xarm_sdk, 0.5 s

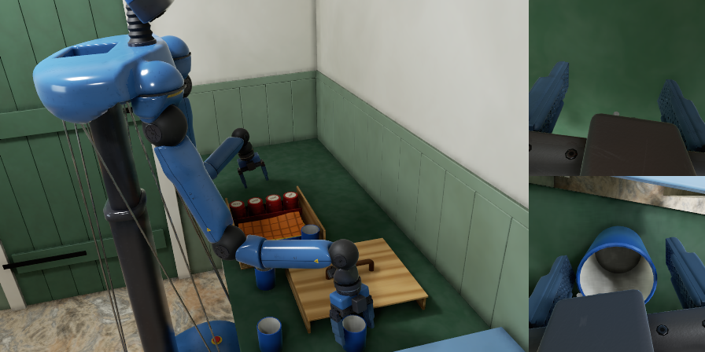R 506 -473 59, 8 -19 -98, -91 -42 0, 91. L 339 445 75, 21 2 -98, -97 -8 -21, 90. Base. Camera 231 -1323 955, 7 90 -44, 99 -12 -8
right.set_servo_cartesian([505.9, -472.8, 59.0, 179.8, -12.0, -65.1])
right.set_gripper_position(822)
left.set_servo_cartesian([338.8, 445.3, 74.7, -167.7, 0.3, -85.0])
left.set_gripper_position(810)
base.move(0.0, 0.0, 0.0)

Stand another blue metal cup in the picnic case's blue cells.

right.set_servo_cartesian([506.1, -472.8, 55.7, 179.9, -12.0, -65.1])
right.set_gripper_position(786)
left.set_servo_cartesian([338.8, 445.4, 74.7, -167.7, 0.3, -85.0])
